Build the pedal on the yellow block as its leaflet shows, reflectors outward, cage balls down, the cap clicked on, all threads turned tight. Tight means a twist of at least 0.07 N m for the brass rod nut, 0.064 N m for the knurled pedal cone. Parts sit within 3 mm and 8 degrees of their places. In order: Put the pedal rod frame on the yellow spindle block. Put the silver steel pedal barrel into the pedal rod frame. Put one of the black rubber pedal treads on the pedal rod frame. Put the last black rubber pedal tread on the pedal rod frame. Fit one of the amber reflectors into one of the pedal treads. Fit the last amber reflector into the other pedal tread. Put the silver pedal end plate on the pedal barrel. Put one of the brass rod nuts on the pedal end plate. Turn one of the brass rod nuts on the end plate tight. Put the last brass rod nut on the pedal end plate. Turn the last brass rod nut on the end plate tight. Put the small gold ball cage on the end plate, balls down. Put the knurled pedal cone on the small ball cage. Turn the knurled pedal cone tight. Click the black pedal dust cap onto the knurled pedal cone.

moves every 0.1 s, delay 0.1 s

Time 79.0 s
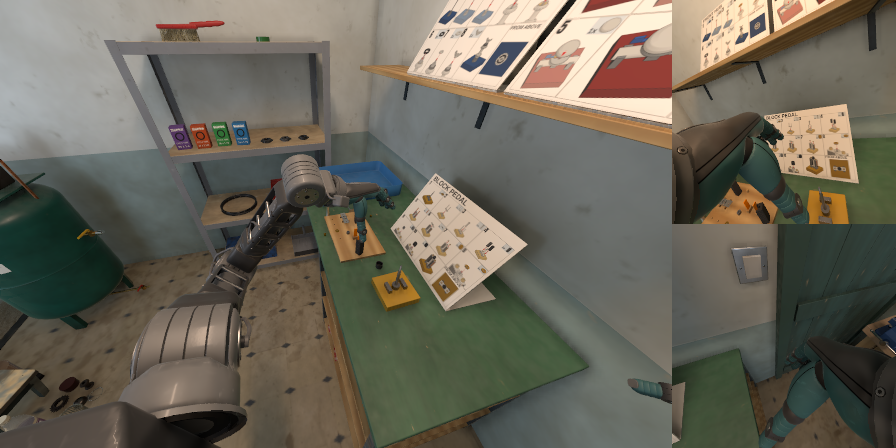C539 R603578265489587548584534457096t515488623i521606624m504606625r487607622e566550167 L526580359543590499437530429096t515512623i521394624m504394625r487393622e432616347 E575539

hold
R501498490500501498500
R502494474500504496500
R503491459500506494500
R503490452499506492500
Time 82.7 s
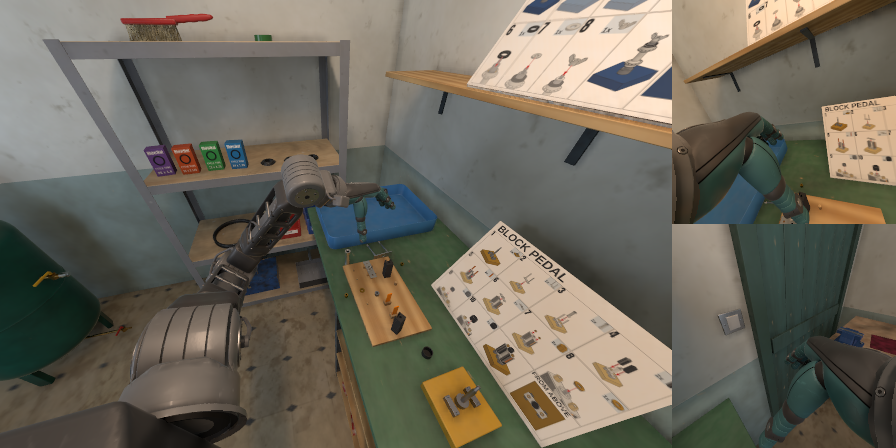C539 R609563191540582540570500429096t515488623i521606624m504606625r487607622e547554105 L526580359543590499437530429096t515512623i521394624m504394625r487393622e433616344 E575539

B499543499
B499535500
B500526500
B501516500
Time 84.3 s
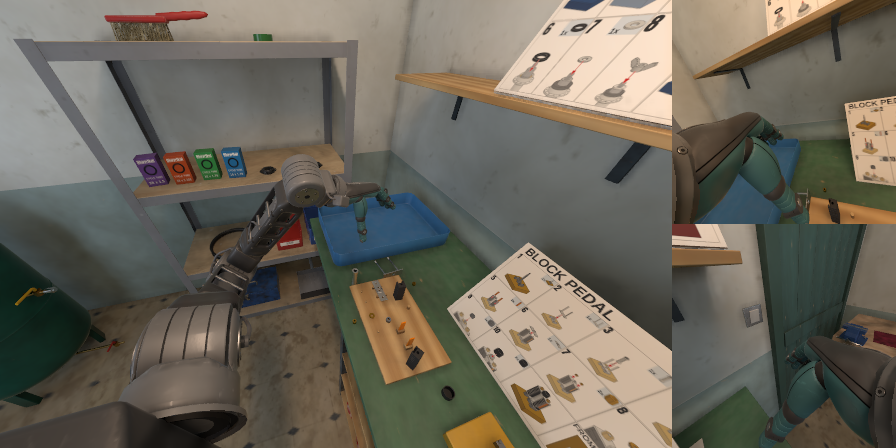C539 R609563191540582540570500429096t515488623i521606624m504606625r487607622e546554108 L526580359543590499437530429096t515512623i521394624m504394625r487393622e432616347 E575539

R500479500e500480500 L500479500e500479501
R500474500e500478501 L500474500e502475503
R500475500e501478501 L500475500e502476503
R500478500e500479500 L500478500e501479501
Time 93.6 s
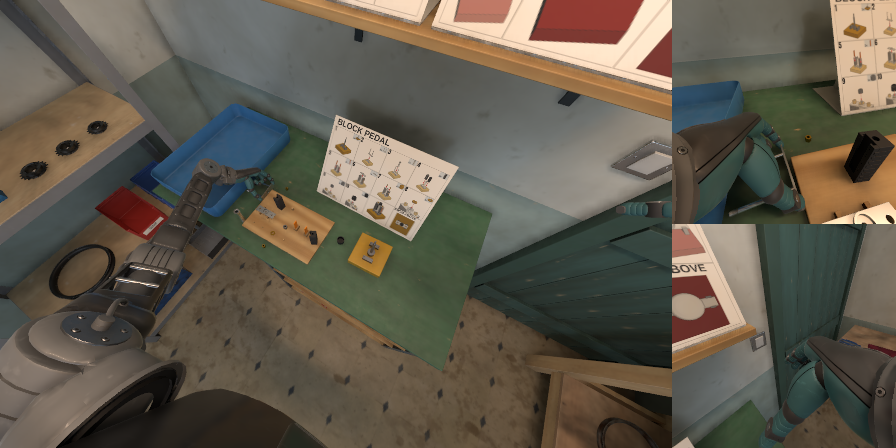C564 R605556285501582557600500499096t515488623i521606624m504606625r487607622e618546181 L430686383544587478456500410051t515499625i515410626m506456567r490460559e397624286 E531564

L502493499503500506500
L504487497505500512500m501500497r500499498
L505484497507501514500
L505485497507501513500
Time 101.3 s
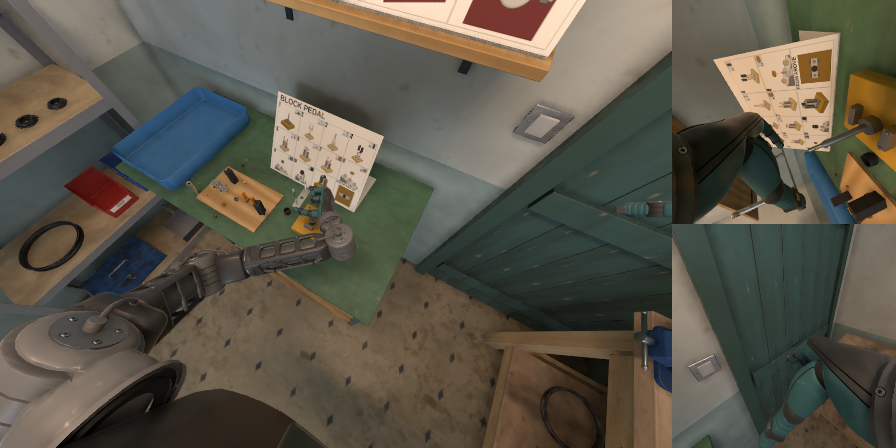C564 R605555285501582557600500499096t515488623i521606624m504606625r487607622e618546182 L476647348416531544453500412051t517498625i515410626m507455563r490457555e418634285 E531564

hold
hold
L498500501 B500500500
L499507500499501499500
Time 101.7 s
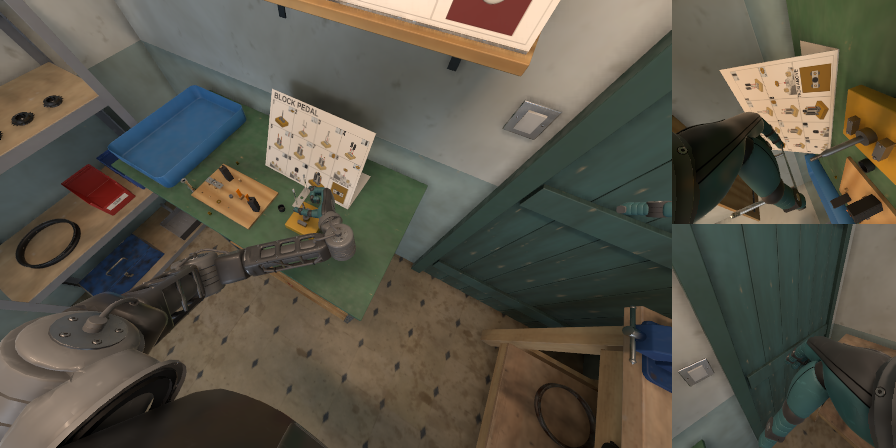C564 R605556285500582557600500499096t515488623i521606624m504606625r487607622e618546181 L476647348416531544453500412051t517498625i515410626m507455563r490457555e418634284 E531564

L500514499498501498500
L498516500498501498500
L498515501
L499514501499501499500
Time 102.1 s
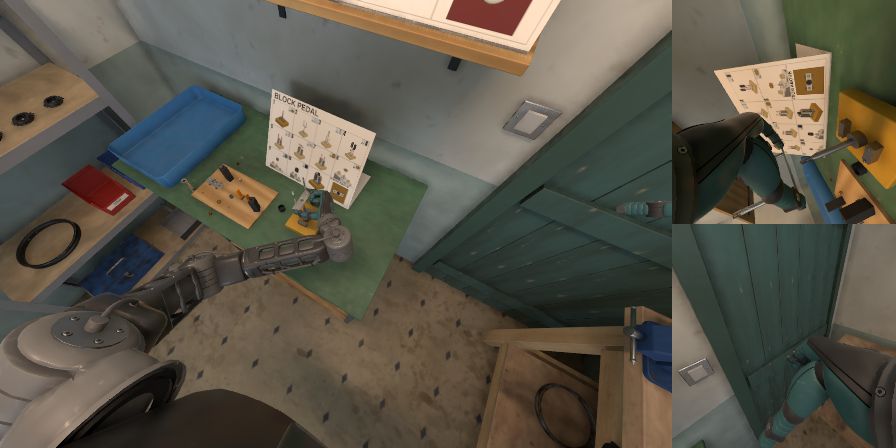C564 R605556285500582557600500499096t515488623i521606624m504606625r487607622e618546181 L475653348417534545452499412051t517498625i515410626m507455563r490457555e417634283 E531564

L500514500t500463496
L500519500
L500524500
L500527500
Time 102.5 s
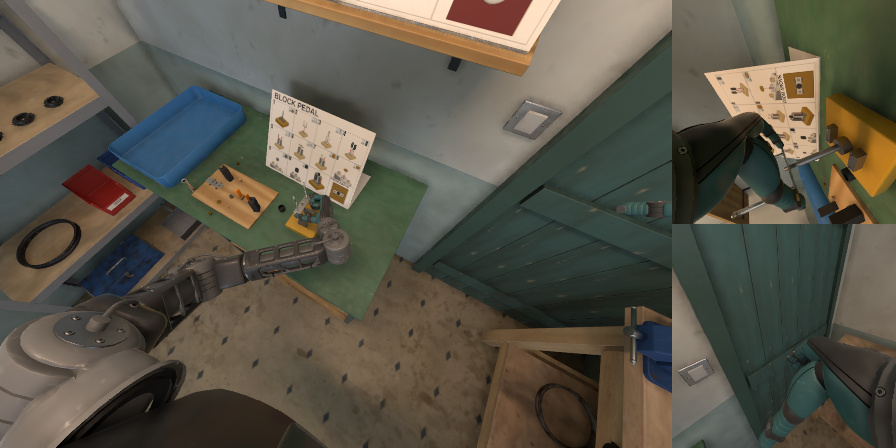C564 R605556285501582557600500499096t515488623i521606624m504606625r487607622e618546181 L475660348418535545452499412051t516498625i515410626m507455563r490457555e417636281 E531564

L500529500
L499530500
L499529501
L499522501
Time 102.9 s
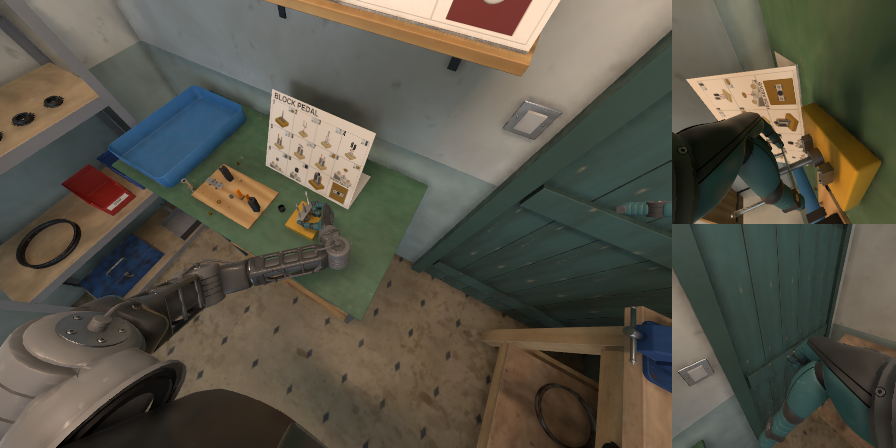C564 R605556285501582557600500499096t515488623i521606624m504606625r487607622e618546181 L476671348418535545452499412051t515498625i515410626m507455563r490457555e419637279 E531564

L500514500
L499507500
hold
hold
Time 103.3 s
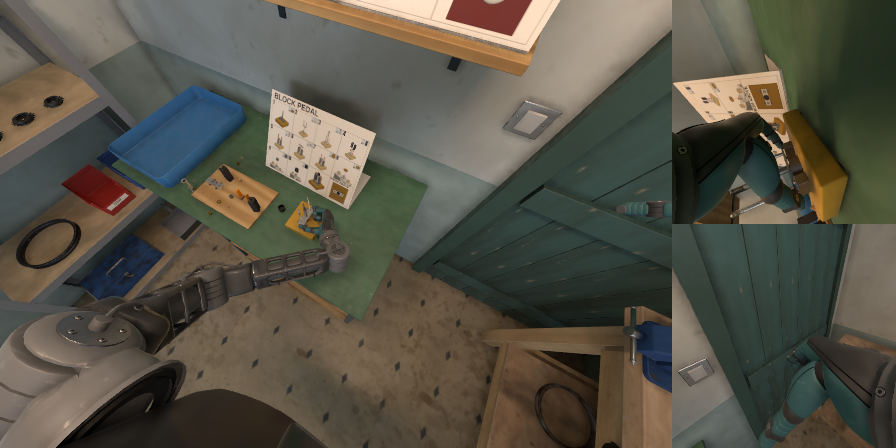C564 R605556285501582557600500499096t515488623i521606624m504606625r487607622e618546181 L476679348418535545452499413051t515498625i515410626m507455563r490457555e420638277 E531564

hold
Lt501481500i501519500
Lt499500500i500501500
Lt500502500i500498500
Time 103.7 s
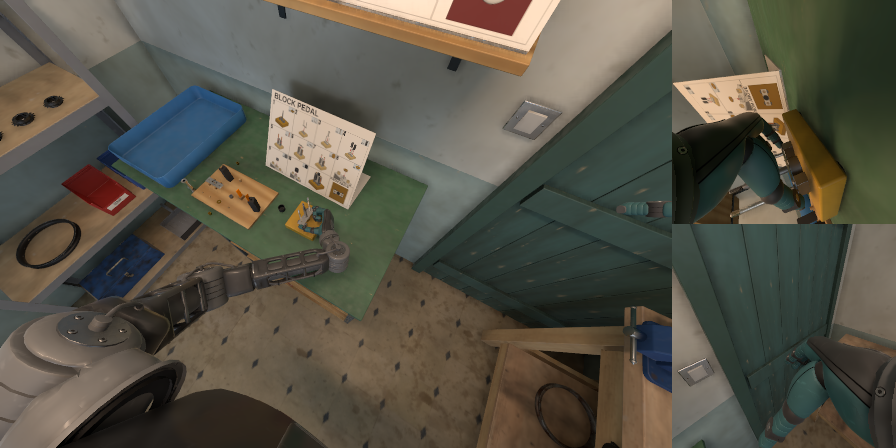C564 R605556285501582557600500499096t515488623i521606624m504606625r487607622e618546181 L476679348418535545451499413051t515498625i515410626m507455563r490457555e420638277 E531564

Lt500504500i500496500
Lt500507500i500492500m500501503r500501502
Li500492500m500501507r500501505
Lt500503500i500496500m500502507r500501505
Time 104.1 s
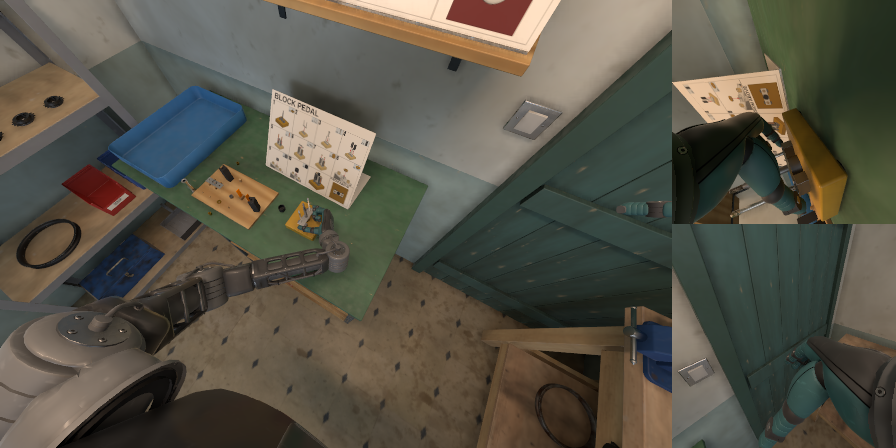C564 R605556285500582557600500499096t515488623i521606624m504606625r487607622e618546181 L475678348418535545452499413059t515504625i515404626m507455563r490457556e420638277 E531564

Lm499500506r500501505
Lm499500505r500501505
Lr500501504
Lr500501503
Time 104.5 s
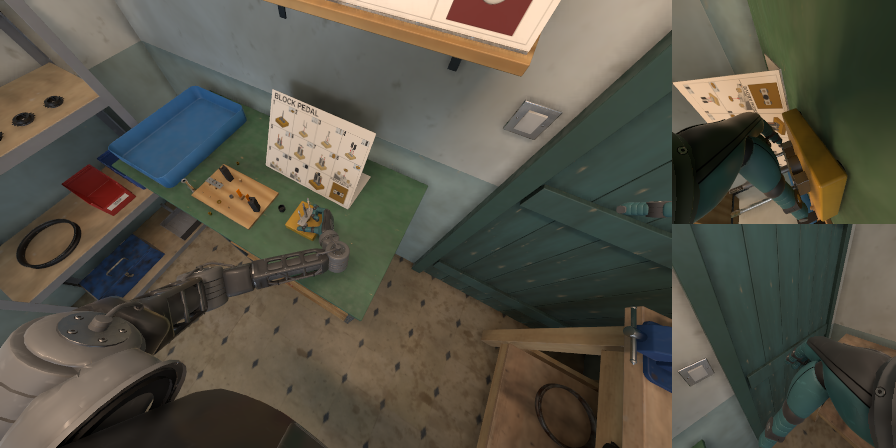C564 R605556285501582557600500499096t515488623i521606624m504606625r487607622e618546181 L475679348418535545452499413064t515507625i515400625m506457572r490459563e420638277 E531564

hold
Lm500500501
L504498498
L510494495e507500503
L515491492
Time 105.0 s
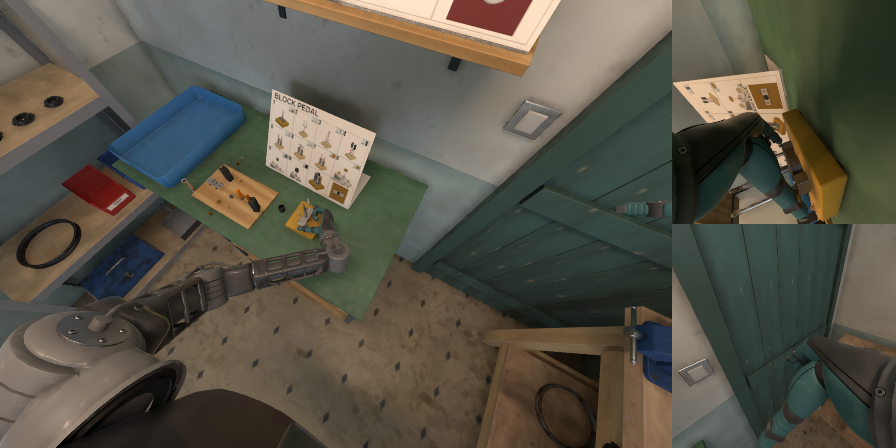C564 R605556285500582557600500499096t515488623i521606624m504606625r487607622e618546181 L476678348418535545452499413064t515507625i515400625m506457574r490460566e420638277 E531564

L516490491
L512493492
L506497496
hold
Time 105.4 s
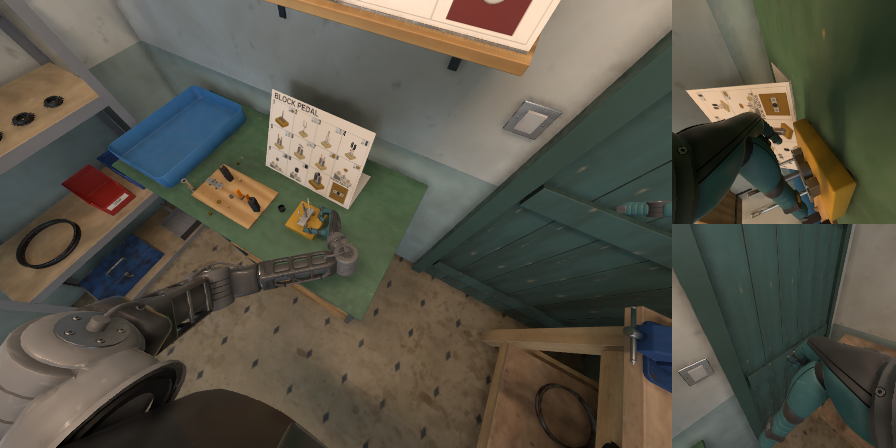C564 R605556285501582557600500499096t515488623i521606624m504606625r487607622e618546181 L482674344418535545451499413064t515507625i515400625m506457574r490460566e425638277 E531564

hold
hold
L497487496503495493500t500490500i500510500
L494472492507490486500
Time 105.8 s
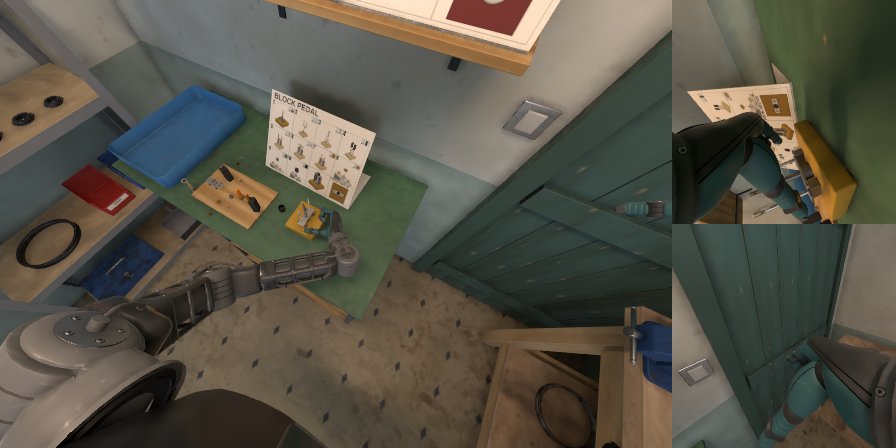C564 R605556285501582557600500499096t515488623i521606624m504606625r487607622e618546181 L482672344418538543454503411060t515504625i515403626m506457574r490460566e424639277 E531564

L491461489509487480500t500491499i500509499e494504488
L490456487511486477500t500492499i500509499e498510475
L486456487512485476500t500489500i500511500e504514463
L481460489512484476500t500488500i500513500e509514457
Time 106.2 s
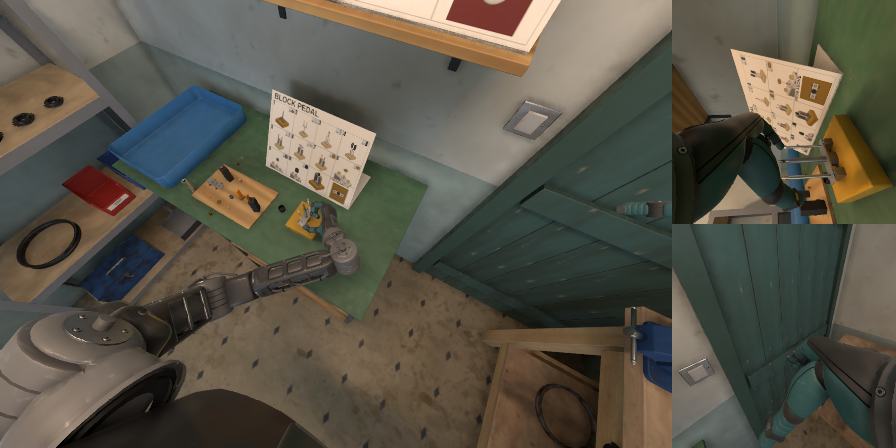C564 R605556285500582557600500499096t515488623i521606624m504606625r487607622e618546181 L478655338426558535478528407039t515491624i515417625m506457574r490460566e423642267 E531564

L474468495512483476500t500489500i500511500e505510462
L466477500512484476500t500492500i500505500e495504474
L457487506512484477500t500500499i500503500
L451496510512484477500t501489498i501514497m500500498r500500499
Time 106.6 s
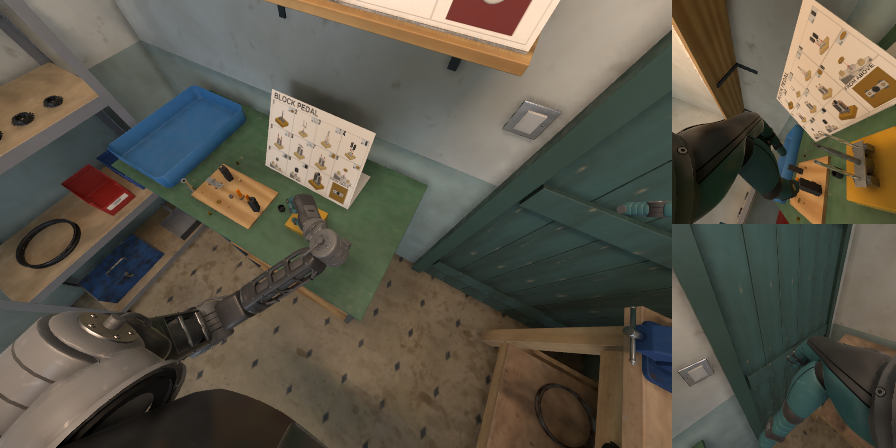C564 R605556285500582557600500499096t515488623i521606624m504606625r487607622e618546181 L464645338444577530515546412024t515481624i516426625m506457574r490460566e421645254 E531564

L447502513512484476500t500497499i500504499m501500500r500500501
L444504514512484476500t501486498i501512497m500500498r500500498
L443505515512485476500t499503501i499493501m500500501r500500501
L443506515512485476500e482495478
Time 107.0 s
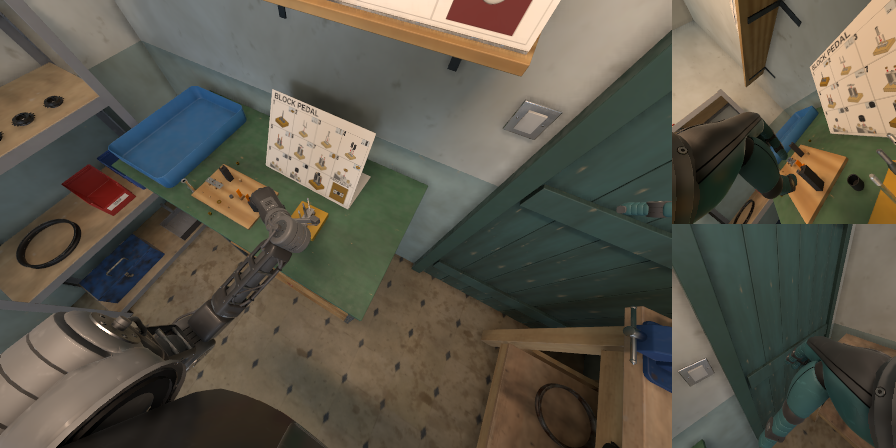C564 R605556285500582557600500499096t515488623i521606624m504606625r487607622e618546181 L441647344467588535552548429010t516471623i516436623m506457573r490460565e412644244 E531564

L443507514512484476500e482494482
L444506514512484476500e485495484
L444506514512485476500e491496484
L443507514512484476500t500501500e486494489
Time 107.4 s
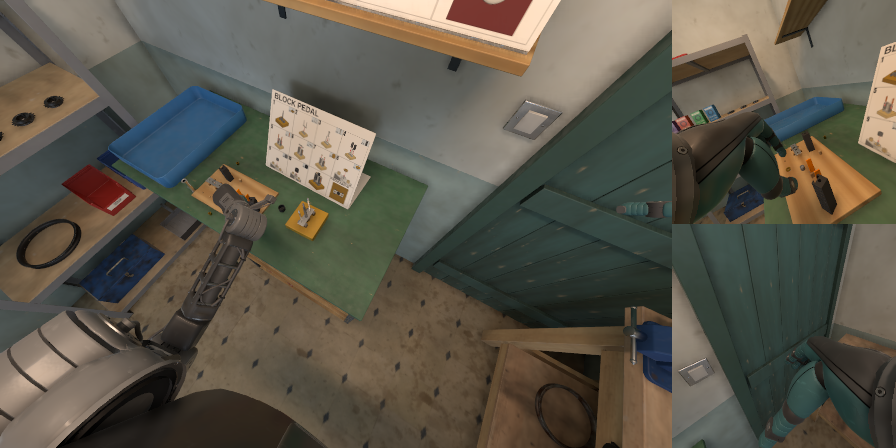C564 R605556285500582557600500499096t515488623i521606624m504606625r487607622e618546181 L417650351491589546582533453021t515478624i515428625m506457574r490460566e405642236 E531564

L443508514512484476500e488495493
L445507514512485477500e495498495
L453507511510487480500e496498497
L462506508508489484500e498499500
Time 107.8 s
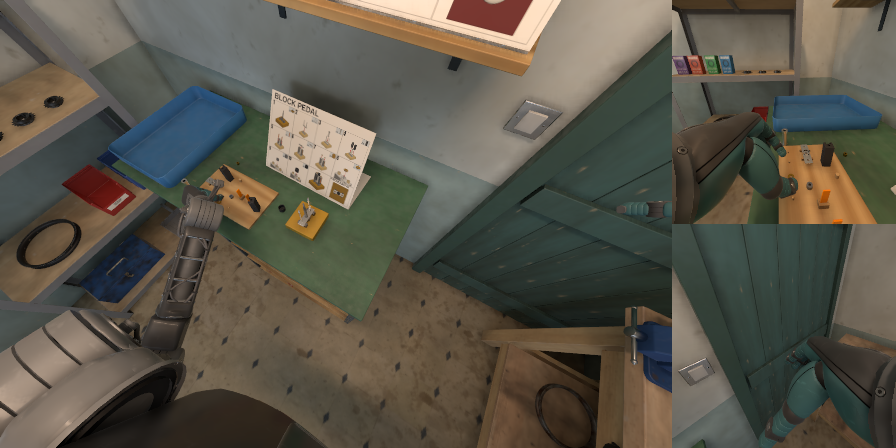C564 R605556285500582557600500499096t515488623i521606624m504606625r487607622e618546181 L394653357508580560597508476021t515479624i515428625m506457574r490460566e401640234 E531564

L478503505505493491500
L493501502
hold
hold
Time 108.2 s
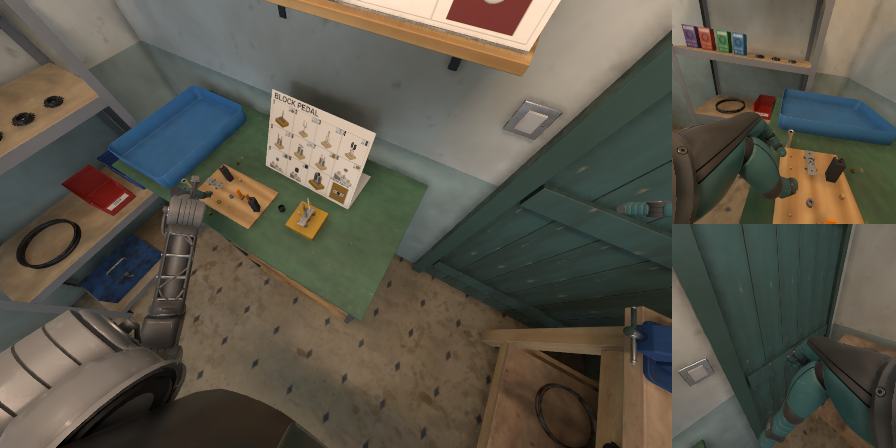C564 R605556285501582557600500499096t515488623i521606624m504606625r487607622e618546181 L388654358511576564598501483021t515479624i515428625m506457574r490460566e402640234 E531564

B500501500
B500508500
B500521500
B500536500
B500549500
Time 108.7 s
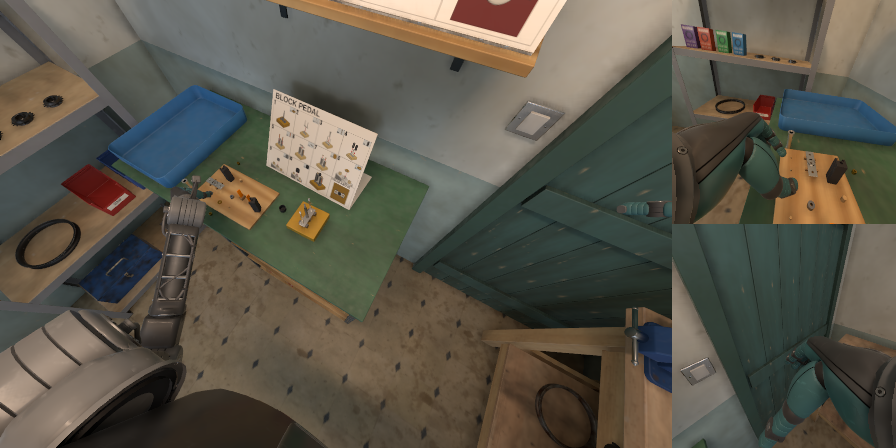C564 R605555285501582557600500499096t515488623i521606624m504606625r487607622e618546182 L389654358511576564598501483021t515479624i515428625m506457574r490460566e401640235 E531564

B500556500
B500557500
B500554500
B500546500
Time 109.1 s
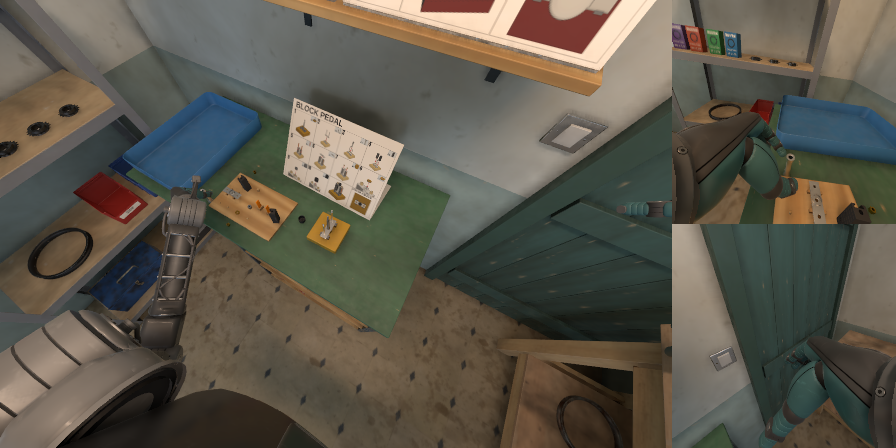C564 R605556285500582557600500499096t515488623i521606624m504606625r487607622e616546183 L388653358510576564598501483021t515479624i515428625m506457574r490460566e399640236 E531564

B500535500
B500520501
hold
hold
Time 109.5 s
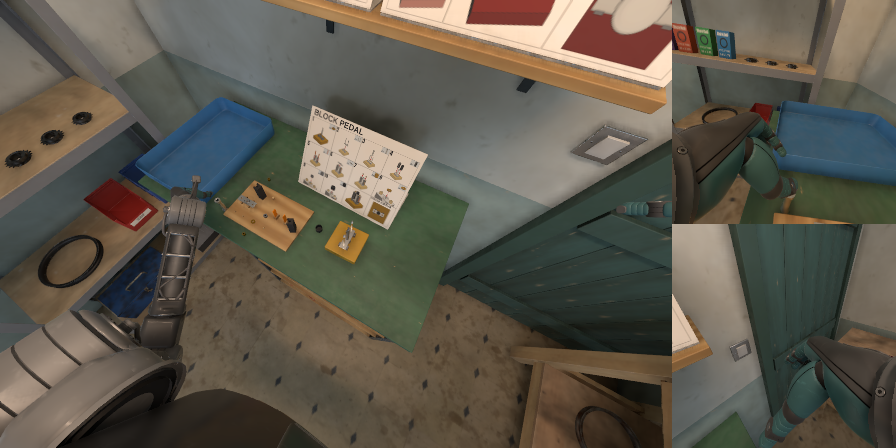C564 R605556285500582557600500499096t515488623i521606624m504606625r487607622e618546181 L388653358510576564598501482021t515479624i515428625m506457574r490460566e402640234 E531564

hold
hold
hold
hold
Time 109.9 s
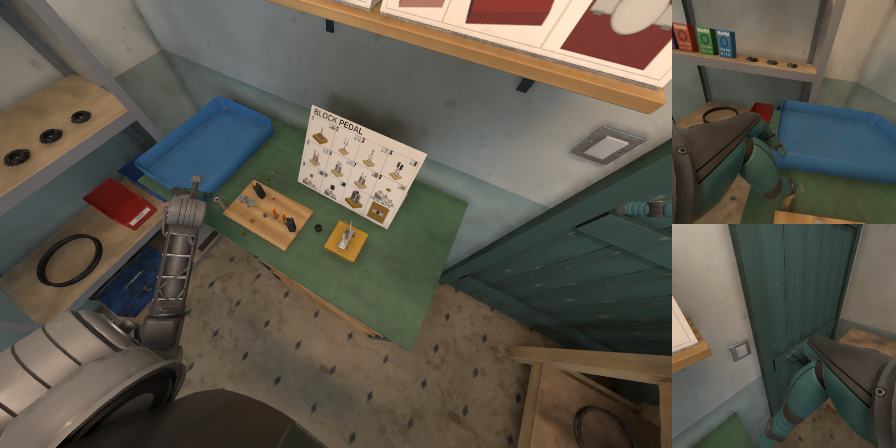C564 R605556285500582557600500499096t515488623i521606624m504606625r487607622e618546181 L388654358511576564598501483021t515479624i515428625m506457574r490460566e402640234 E531564

hold
L500511498
L500523496e494496492
L501531495499501499500e487493491
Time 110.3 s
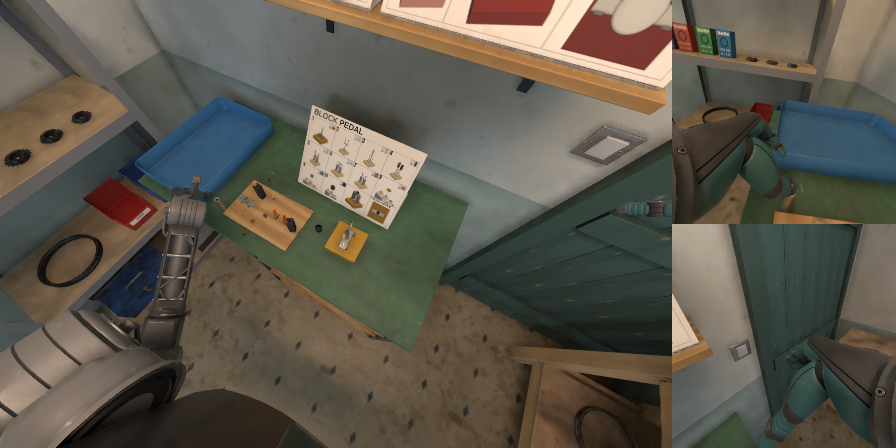C564 R605556285501582557600500499096t515488623i521606624m504606625r487607622e618546181 L388657358511576564598501483021t515479624i515428625m506457574r490460566e401640232 E531564

L500532497e493496493
L502528502e502501499
L503521506e504503505
L502510506
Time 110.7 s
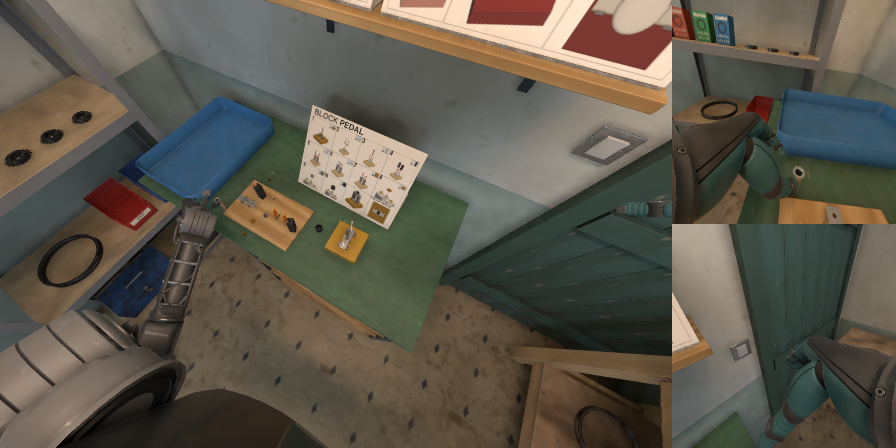C564 R605556285500582557600500499096t515488623i521606624m504606625r487607622e618546181 L389668357512576563598500482021t515479624i515428625m506457574r490460566e400639231 E531564

hold
hold
L500500500
hold
hold
